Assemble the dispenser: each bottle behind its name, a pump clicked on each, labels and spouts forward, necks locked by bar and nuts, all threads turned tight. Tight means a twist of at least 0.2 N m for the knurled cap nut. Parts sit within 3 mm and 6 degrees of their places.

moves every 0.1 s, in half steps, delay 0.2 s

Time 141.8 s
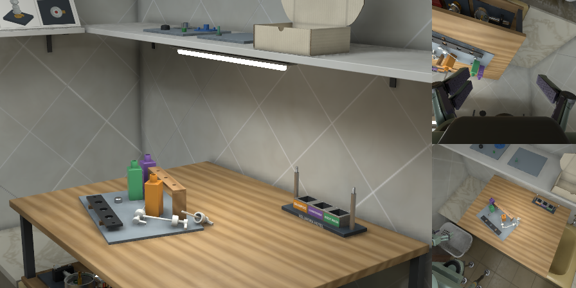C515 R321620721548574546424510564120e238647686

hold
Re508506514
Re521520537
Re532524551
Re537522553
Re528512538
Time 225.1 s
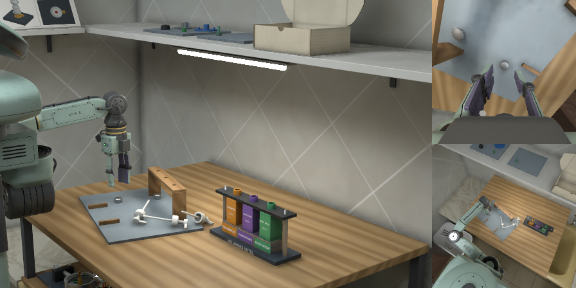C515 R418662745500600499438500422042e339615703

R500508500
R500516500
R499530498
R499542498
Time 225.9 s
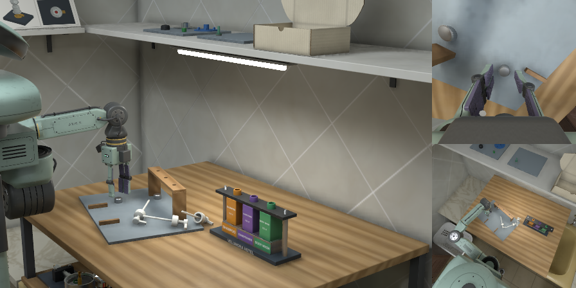C515 R417672745500600499438499422042e338620704

R500510500
hold
hold
R500500500500500500472
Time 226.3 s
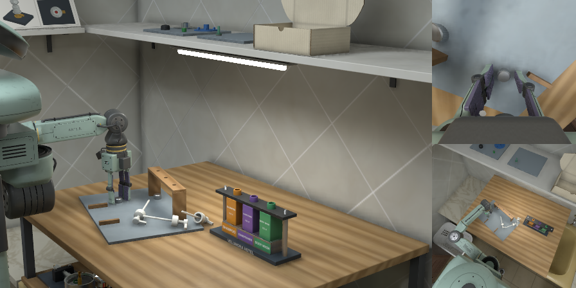C515 R417676744500600500438500422042e337622704

hold
hold
hold
hold
hold
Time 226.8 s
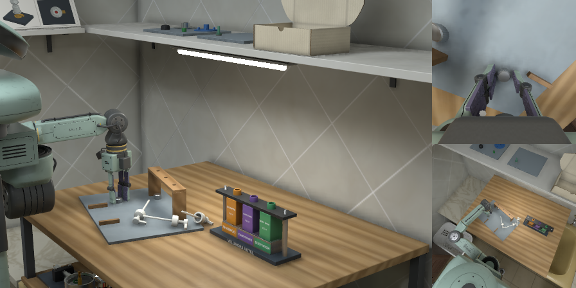C515 R417676744500600500438500422031e337623704

hold
hold
hold
hold
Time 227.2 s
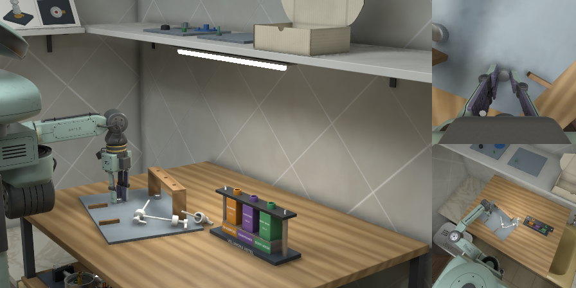C515 R417676744500600500438500422024e337623704

R500490500
R502478499
R504460498
R506446495500498500500
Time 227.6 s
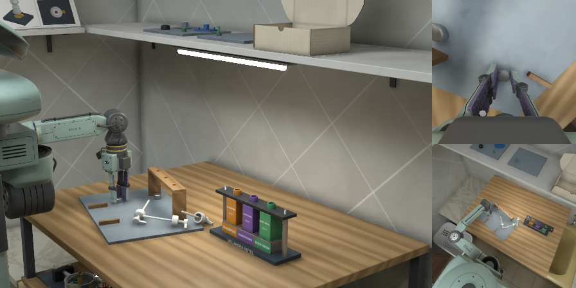C515 R417676744500600500438500422024e337622704

R525440482500492500500e519462503
R545440469500486500500e531456506
R564444458501482502500e545462513
R575446448500478500500e555462515
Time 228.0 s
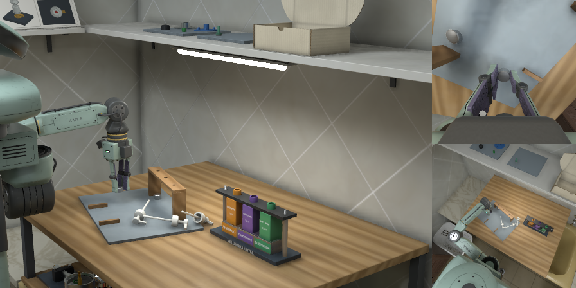C515 R420665743500600500440500420024e339617704

R581448446500476500500e559458513
R581448446500476500500e561458510
R581450446499476498500e564460506
R581452446499476498500e567460503
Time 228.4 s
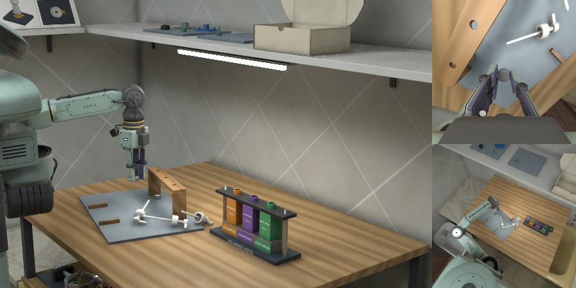C515 R435653732499600500453500412024e350608707

R582456443500476500500e571462501
R584462442500476500500e574464499
R586472442499474498500e575468497
R586480443499474498500e580490503
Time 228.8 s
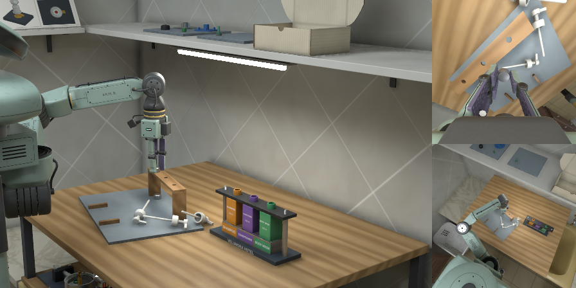C515 R452643721499600500469500405024e365599707

R588488443500474500500e586508505
R589496440500474500500e590502499
R587500441500474500500e585492488
R588502438501474497500e584488482
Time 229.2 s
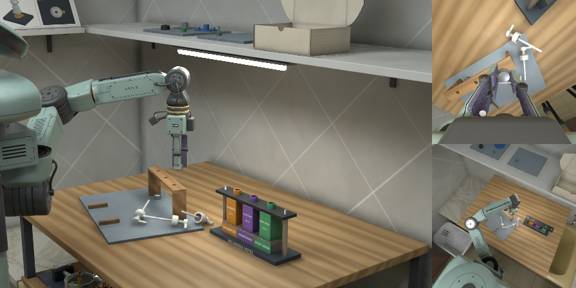C515 R471638708499600500488500401024e383596708

R591504439501474497500e591506483
R591506439499474498500e594520484
R575512448500478500500
R558514458500484500500
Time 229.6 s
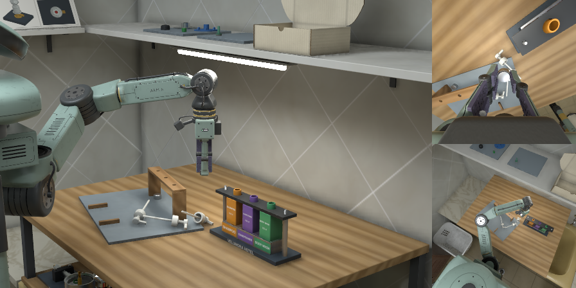C515 R490639695499600500508500400024e402595704

R531516477501490497500
R510514493
hold
R499502503
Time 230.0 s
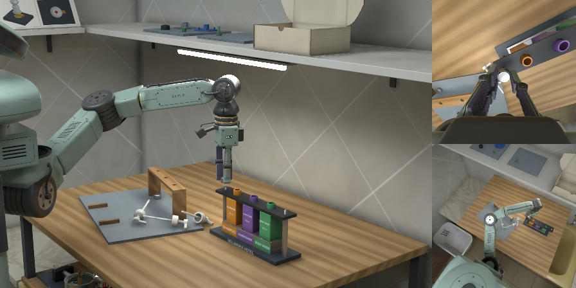C515 R502642686499600500520500402024e415598701

hold
hold
hold
hold
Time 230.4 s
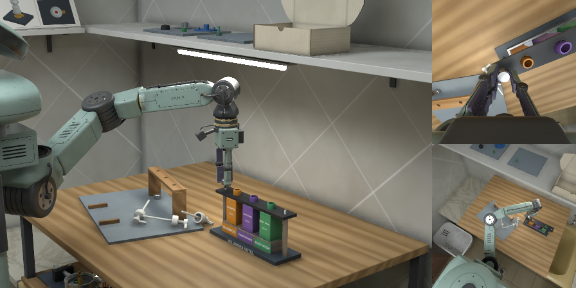C515 R502643686500600500520500402024e415599701

R498502501
R498506501
R500510500
R500510500
R500510500
R500508500
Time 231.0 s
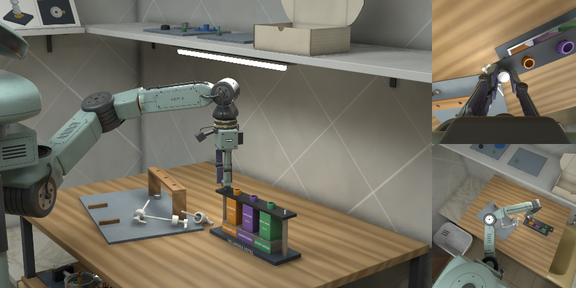C515 R502644686500600500520500402024e415599702

R500506500
hold
R500504500
hold
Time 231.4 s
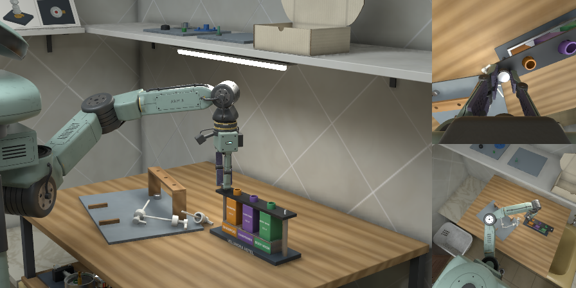C515 R502645687500600500520500402024e414600702

R500500500
R500498500
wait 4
R500498500500546500500
R500498500500592500500e507520506
R500498500500608500500
R500498500500610500500e506516504
R500498500500612500500
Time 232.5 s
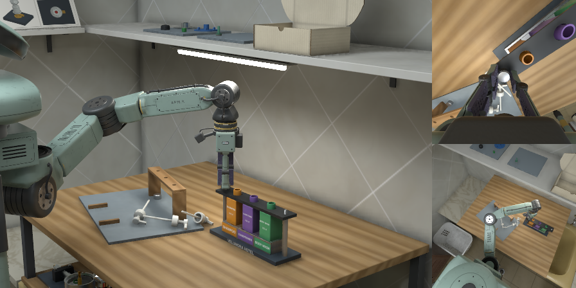C515 R502645687500600500488500401024e415603703

R500498500500612500500
R500498500500610500500e508518503
R500498500500610500500
R500498500500610500500e499492498
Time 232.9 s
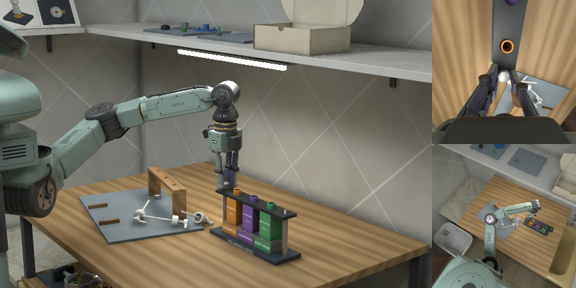C515 R502645687500600500419500441024e416608704

R500498500500612500500e498486496
R500498500500612500500
R502498499500612500500e504506500
R502498499500612500500e497486497
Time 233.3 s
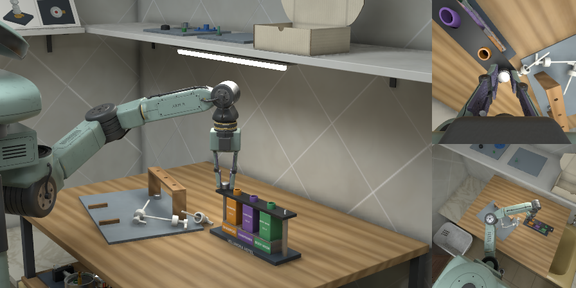C515 R502645687500600500402500517024e417608704

R500498500500610500500e499490498
R500498500500612500500
R500498500500604500500e505514502
R500498500500564500500
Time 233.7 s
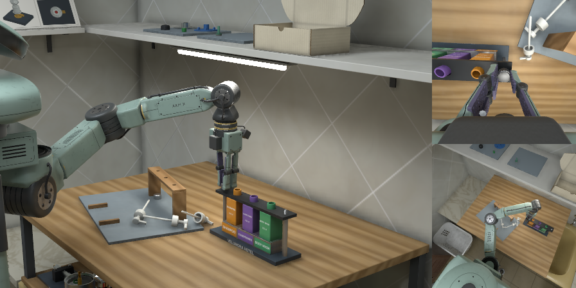C515 R502646687500600500445500584024e417608704

R500498500500524500500
hold
hold
R500498500500456500510
